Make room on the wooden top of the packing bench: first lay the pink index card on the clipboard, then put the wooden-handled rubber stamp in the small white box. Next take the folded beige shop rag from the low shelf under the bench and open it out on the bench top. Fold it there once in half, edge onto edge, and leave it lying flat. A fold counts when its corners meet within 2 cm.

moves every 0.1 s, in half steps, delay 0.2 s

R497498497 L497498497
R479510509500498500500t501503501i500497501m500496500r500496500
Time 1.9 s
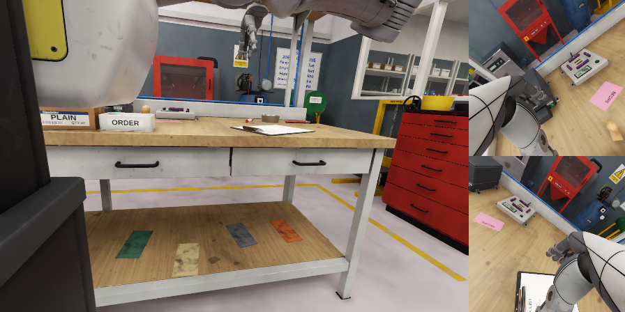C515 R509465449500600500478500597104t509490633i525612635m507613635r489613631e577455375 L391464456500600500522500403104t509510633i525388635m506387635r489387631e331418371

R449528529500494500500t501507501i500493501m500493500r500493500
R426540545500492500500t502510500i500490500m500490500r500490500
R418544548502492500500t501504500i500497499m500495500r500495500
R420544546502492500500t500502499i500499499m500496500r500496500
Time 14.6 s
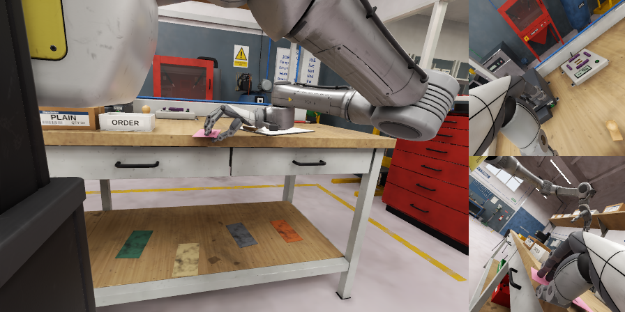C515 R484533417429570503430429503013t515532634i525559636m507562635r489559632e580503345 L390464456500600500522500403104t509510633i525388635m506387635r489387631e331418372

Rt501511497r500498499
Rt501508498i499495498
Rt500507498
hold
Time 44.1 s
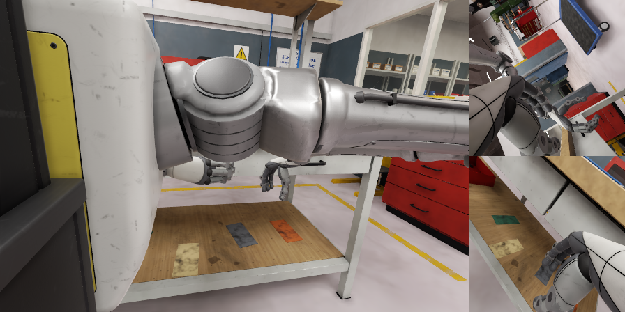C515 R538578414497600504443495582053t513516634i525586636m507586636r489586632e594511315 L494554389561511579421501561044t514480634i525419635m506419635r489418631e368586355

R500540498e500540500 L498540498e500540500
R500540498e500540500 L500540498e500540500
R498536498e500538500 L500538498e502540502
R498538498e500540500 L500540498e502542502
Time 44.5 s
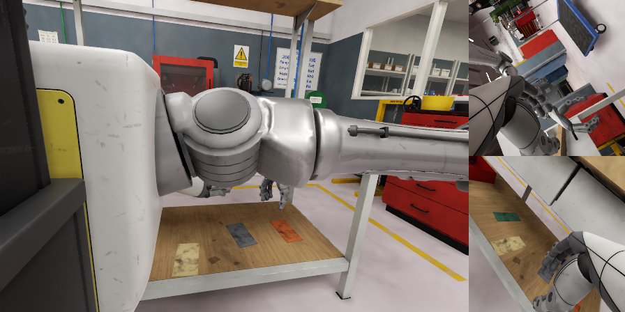C515 R538588413497600504443495582053t513516634i525586636m507586636r489586632e594520315 L494563389561510579421501561044t514480634i525419635m506419635r489418631e368594355

R498542498e500542500 L498542498e500542500
R500538498e500540500 L500538498e500540502
R500536498e500540500 L500538498e502540502
R500538498e500542500 L500538498e500540502
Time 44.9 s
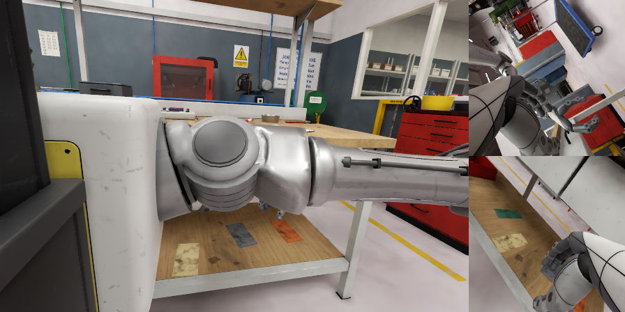C515 R538597414497600504443495582053t513516634i525586636m507586636r489586632e594529315 L494572389561511579421501561044t514480634i525419635m506419635r489418631e368603355

R500538498e500540500 L498538498e500540502
R500540498e500540502 L498540498e500542500
R498540498e500542502 L500540498e500542500
R498538500e500540502 L500540498e500540502
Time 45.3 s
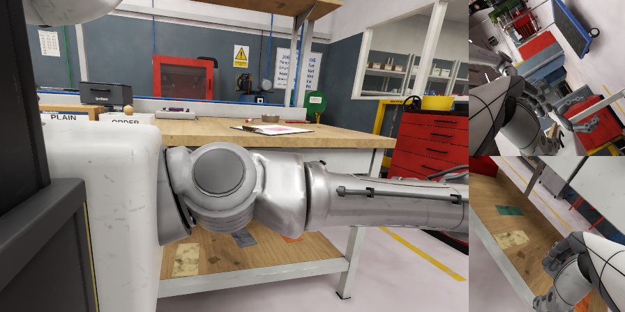C515 R538605413497600504443495582053t513516634i525586636m507586636r489586632e594538315 L494581389561511579421501561044t514480634i525419635m506419635r489418631e368612355

R500538498e500540500 L500540498e500540502
R500538498e500542500 L498538498e500542502
R500538498e500542500 L500538498e502542502
R498538500e500542500 L500538498e502542502
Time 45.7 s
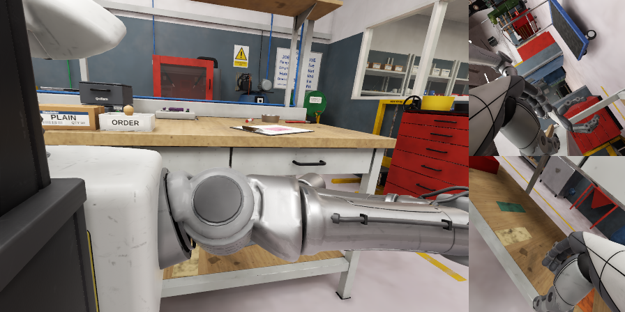C515 R538614413497600504443495582053t513516634i525586636m507586636r489586632e594547315 L494590389561511579421501561044t514480634i525419635m506419635r489418631e368621355

R498534500e500540500 L500534498e503538503
R500528498e500536498 L500528498e504534507
R500520498e500526498 L500522498e503526505
R500514498e500516500 L498514498e500518502
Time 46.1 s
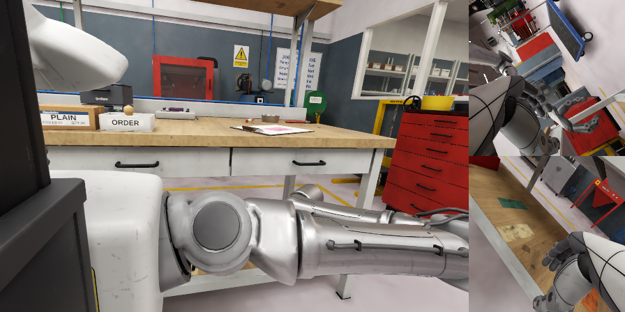C515 R538623414497600504443495582053t513516634i525586636m507586636r489586632e594556315 L494598389561511579421501561044t514480634i525419635m506419635r489418631e368630355

L498508498e500508500
R500502498 Le500502500
L500500500
hold
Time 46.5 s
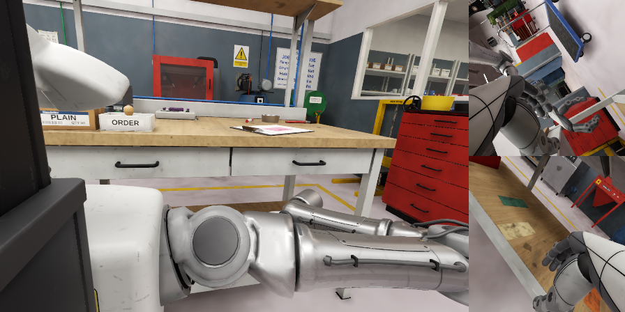C515 R538626413497600504443495582053t513516634i525586636m507586636r489586632e594560315 L494602389561510579421501561044t514480634i525419635m506419635r489418631e368634356

hold
hold
R500504500 L500506498
R500516500e500518502 L500518498e502520498
R498530498e500536500 L498532498e502536502
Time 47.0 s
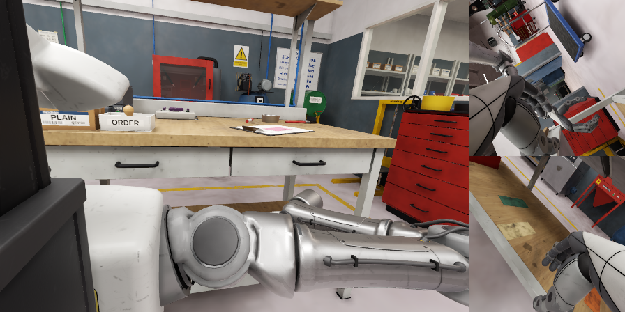C515 R538626413497600504443495582053t513516634i525586636m507586636r489586632e594560315 L494602389561510579421501561044t514480634i525419635m506419635r489418631e368634356

R498544498e500548500 L500542498e500546502
R500552498e500548502 L500550498e499548496
R500550500e500546502 L500550498e499546494
R500542500e500542502 L498544498e500542498
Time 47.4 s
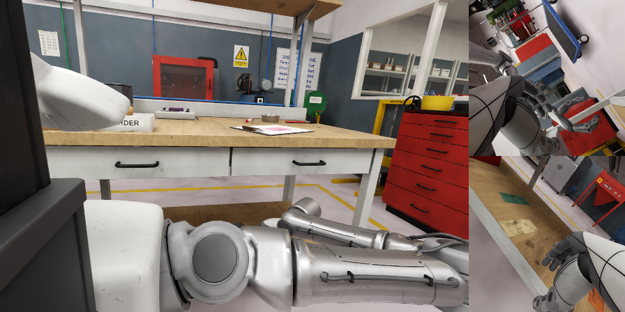C515 R538635413497600504443495582053t513516634i525586636m507586636r489586632e594567315 L494610389561511579421501561044t514480634i525419635m506419635r489418631e368641356

R500540498e500540500 L498542498e500542500
R500542498e500542500 L500542500e500542500
R498538498e500542500 L500540500e502540502
R498538498e500542500 L500538498e500540502
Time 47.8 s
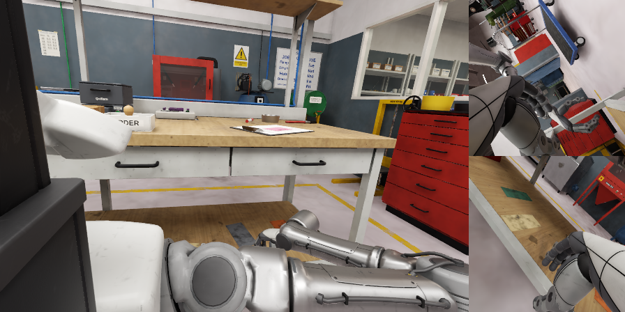C515 R538645413497600504443495582053t513516634i525586636m507586636r489586632e594576315 L494620389561511579421501561044t514480634i525419635m506419635r489418631e368651355

R500538498e500540500 L500538498e500540502
R500536500e500538500 L500536498e500538502
R500526500e500536498 L498526498e504536507
R500512498 L498512500e504522507
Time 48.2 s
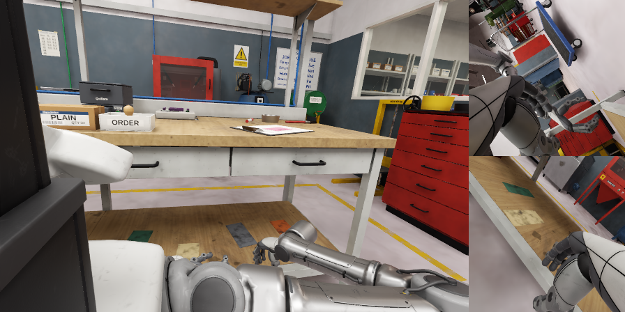C515 R538654413497600504443495582053t513516634i525586636m507586636r489586632e594585315 L494629389561511579421501561044t514480634i525419635m506419635r489418631e368659355

L500502500e503506503
Le500498500
hold
hold
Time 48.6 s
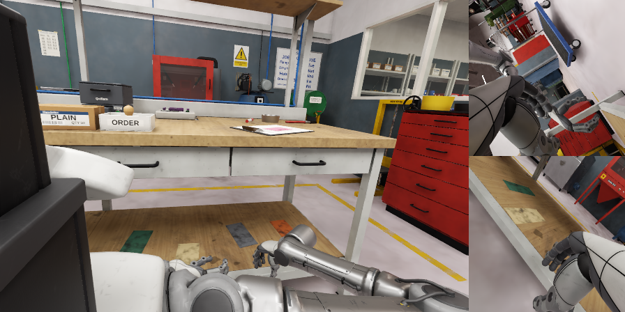C515 R538656413497600504443495582053t513516634i525586636m507586636r489586632e594590315 L494632389561510579421501561044t514480634i525419635m506419635r489418631e368664356

R475504528500490500500i500499500r500499500 L488516511486494503500i500499500m500499500
R455510555500480500500t500497500i500503500m500503500r500503500 L478530523475488507500t499504500i500495500m500496500r500496500
R453508557502480500500 L477530525475488507500t499507500i500492500m500493500r500493500
R462506543502484500500 L481524518479490507500
R465506536500484500500 L485522516481492506500
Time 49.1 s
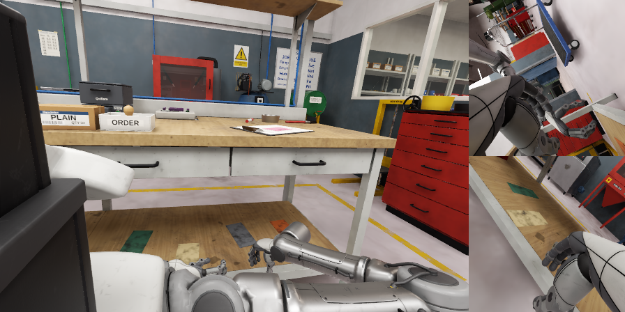C515 R533658419497600503437495577054t513515634i525586636m507586636r489586632e594585326 L491636392557519580418505557047t513481634i525418635m506417635r489417631e367665355

R475504534500488500500 L485518516482494504500
R482500530502490500500e489494543 L486514513486494503500r500499500
R481502527502490500500e505556522 L490514510489494504500
R478502523500490500500e509578512 L492512510488494503500
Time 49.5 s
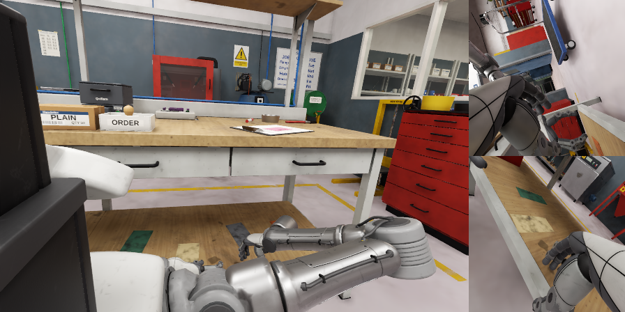C515 R526659428497600503429496570059t512514634i525589636m507588636r489589632e589572343 L488641396551533579415510551059t513487634i525411635m506412635r489411631e366664355

R478502523500492500500e505574513 L490512510488494503500
R474504530502490500500e498572527 L488516513486494503500
R461506547502484500500e486586550 L482524520479492507500
R451510560500478500500e474600567 L475532528471488508500
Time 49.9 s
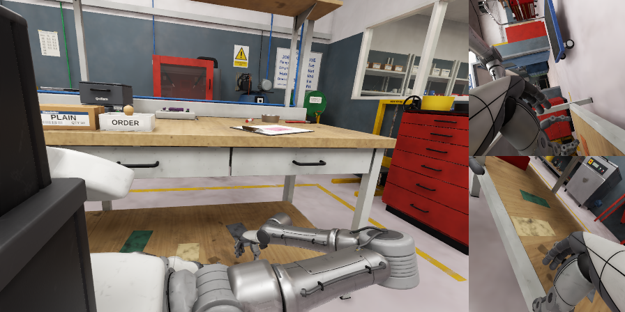C515 R522660433497600503424496565059t512513634i525589636m507588636r489589632e589585347 L485645398547542578412512546059t512487634i525411635m506412635r489411631e366665356

R446512565500476500500e462592578 L475536534467486509500
R443506566502476500500 L475530538469486509500
R443510566500476500500 L474530542469486509500
R444510565500476500500 L473528547469486509500
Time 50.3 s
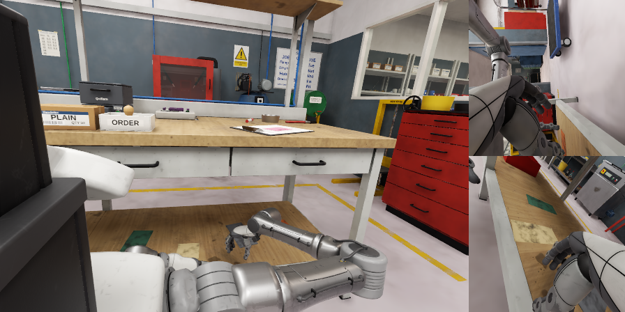C515 R512663445496600502415496553059t512513634i525589636m507588636r489589632e584603361 L481652404538559571408515536059t512487634i525411635m506412635r489411631e365663357

R442510564502476500500 L472526551467486509500
R439510558502476500500 L473524555467486509500e486456542
R433512551502476500500 L473522557469486509500e482444549
R428512544502476498500 L472520559469486509500e491450543
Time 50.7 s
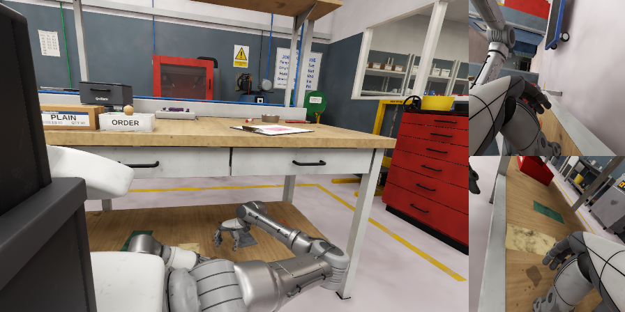C515 R499666460496600501407496536059t512513634i525589636m507588636r489589632e571615378 L474660414527577558404516523059t512487634i525411635m506412635r489411631e364658362

R424512537502476498500 L472520561469486509500
R421512531502476500500 L474520561469486509500
R420514529502478500500 L474520561469486509500
R420514527502478498500 L474522561469486507500
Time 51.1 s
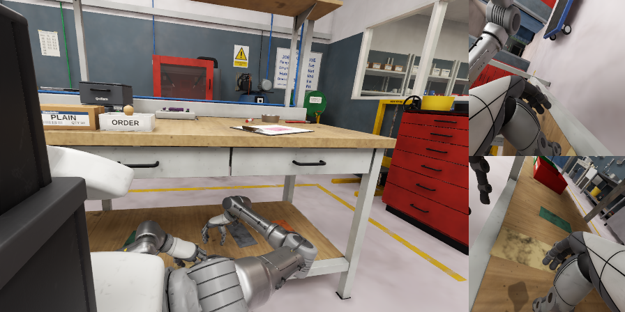C515 R484669470497600500402497518059t512513634i525589636m507588636r489589632e555621393 L468666426516590540401514509059t512487634i525411635m506412635r489411631e362648371

R420514527502478498500 L472522561469486509500
R420512529502478500500 L474522561469488509500
R420512529502476500500 L472522561469488509500
R429512523502480500500 L476518552473488508500
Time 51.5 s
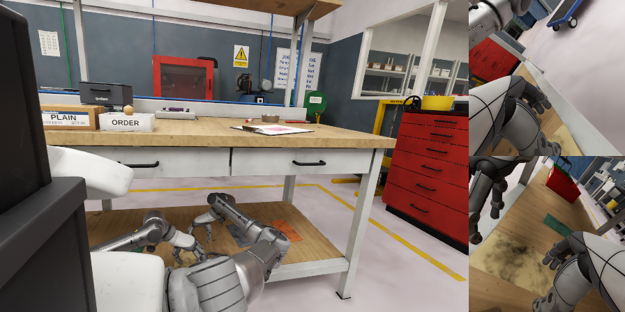C515 R467673476497600500400497501059t512513634i525589636m507588636r489589632e537623404 L462671439507598518400508496059t512487634i525411635m506412635r489411631e366639378

R459506511502490500500 L486508530487492505500
R488498503
hold
R500496500500500500500
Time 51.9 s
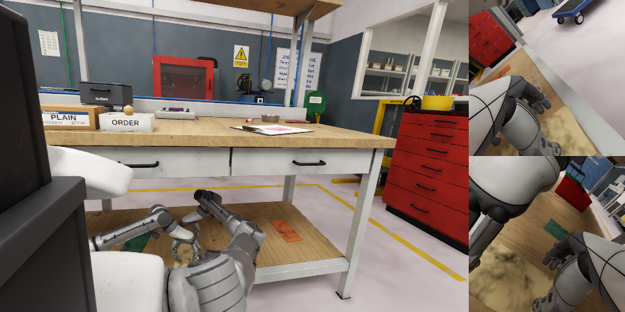C515 R453676481497600500401497487059t512513634i525589636m507588636r489589632e520622411 L457675448501600500401501488059t512487634i525411635m506412635r489411631e373631384

hold
hold
hold
hold
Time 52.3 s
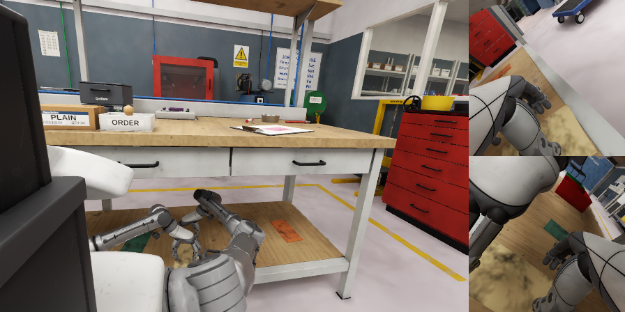C515 R453675481497600500401497487059t512513634i525589636m507588636r489589632e519622411 L457675448501600500401501487059t512487634i525411635m506412635r489411631e373632384

hold
R502498500 L502498500
hold
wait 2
R502532500 L502534502
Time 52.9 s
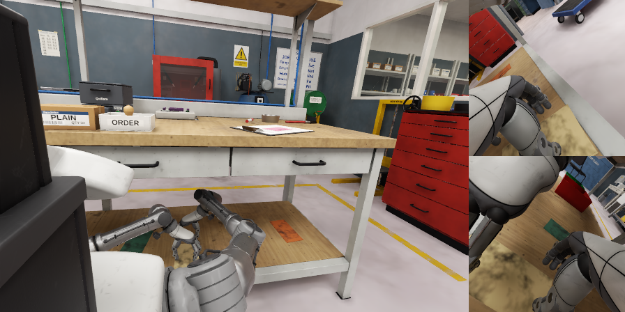C515 R453675481497600500401497487059t512513634i525589636m507588636r489589632e519622411 L457675448501600500401501487059t512487634i525411635m506412635r489411631e373632384

R505564503 L503566503
R504562501 L502562502
R500532498 L502532498
R500512498 L500512498
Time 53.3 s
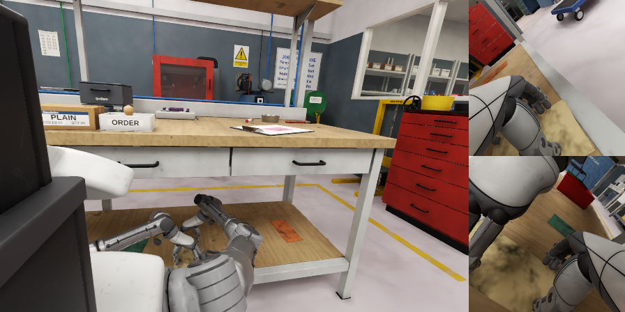C515 R454684482497600499401497487059t512513634i525589636m507588636r489589632e517625411 L458685449501600500401501487059t512487634i525411635m506412635r489411631e376634382

hold
hold
hold
hold
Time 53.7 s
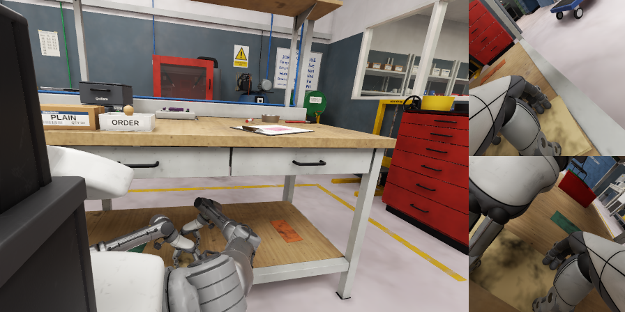C515 R454687482497600500401497487059t512513634i525589636m507588636r489589632e516627410 L458688449501600500401501487059t512487634i525411635m506412635r489411631e377636381

hold
R498496498
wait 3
R500502498 L500504498
R500506498 L500508498
L500508498
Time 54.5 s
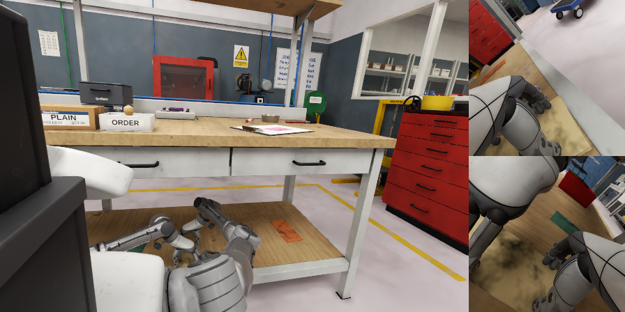C515 R454687482497600500401497487059t512513634i525589636m507588636r489589632e516627410 L458688449501600501401501487059t512487634i525411635m506412635r489411631e377636381

hold
Lm500499500
hold
Rt500500499 Li499499500
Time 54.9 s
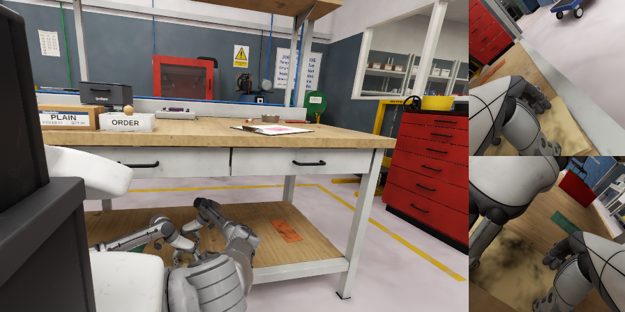C515 R453688481498600500401498487059t512513634i525589636m507588635r489589632e515627410 L458688449501600501401501487059t512487634i525412635m506412635r489411631e377636381

hold
R500502498500500500500m500501500 Lm500499501
Lt500500501
hold
Ri499500500
Lm500498500
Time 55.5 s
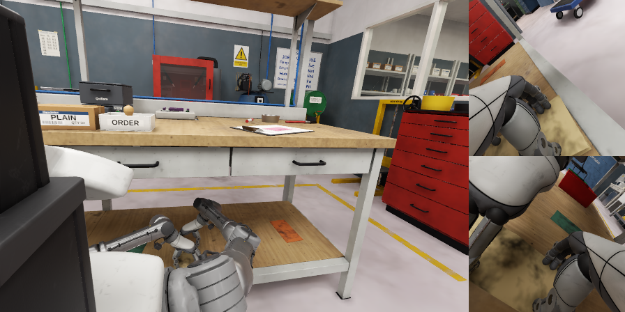C515 R453688481498600500401498487059t512513633i525588636m507588635r489589632e515627410 L458688449501600501401501487059t512487634i524412635m506412635r489411631e377636381

Rt500500501
Li501499500
hold
Lt500500499
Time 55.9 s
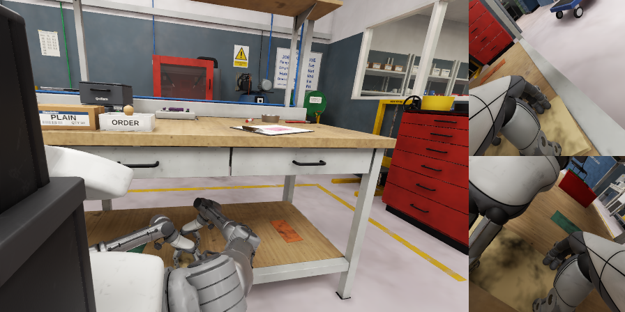C515 R453688481497600500401498487059t512513634i524589635m507588635r489589632e515627410 L458688449500600501401500487059t512487635i524411635m506411635r489411631e377636381

R502504500t500503500i500497500m500497500r500497500 Lt500498499i500503500m500503500r500503500
R504504499t501504500i500495500m500495500r500495500 L502508500t501496500i500505500m500505500r500505500
R504504499t501504500m500495500r500495500 L504508499t501495500r500505500
R506504499t501505500i500495500m500495500r500495500 L504508499i500505500m500505500r500505500
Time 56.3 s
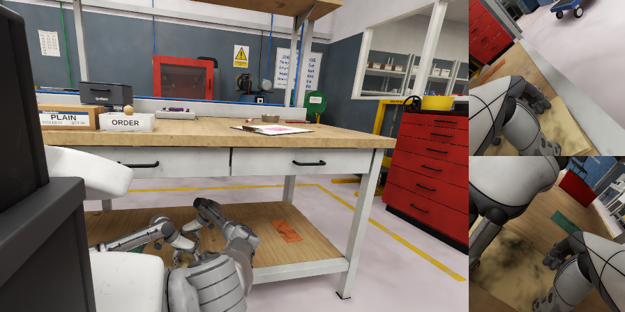C515 R454688482498600500401498487057t513514634i524587636m507587635r489587632e515627410 L458688449501600501401501487058t512487634i525412635m506413635r489412631e377636381

R506504499i500495500m500495500r500495500 L503508497t501495500i500505500m500505500r500505500
R506504499t501504500i500495500m500495500r500494500 L503508497t501495500i500505500r500505500
Rt501504500i500495500m500495500r500494500 L503508497i500505500m500504500r500505500
R506504499t501505500i500494500m500495500r500494500 L504508499t501495500i500505500m500504500r500505500
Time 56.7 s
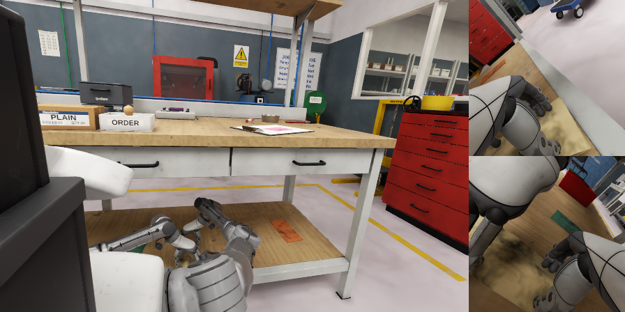C515 R455688482498600500401498487047t513517634i525581636m507581635r489581632e516627410 L459688449501600501401501487050t513485634i525418635m506419635r489419632e378636382

R506504499i500494500m500495500r500494500 Lt501495500i500505500m500504500r500505500
R506504499t501505500i500494500m500495500r500494500 L502508498t501495500i500505500m500504500r500505500
R506504499t501505500i500493500m500495500r500494500 L503508497t501495500i500504500m500504500r500505500
R506504499t501506500i500493499m500495500r500494500 L504508499t501494500i500505500m500505500r500505500
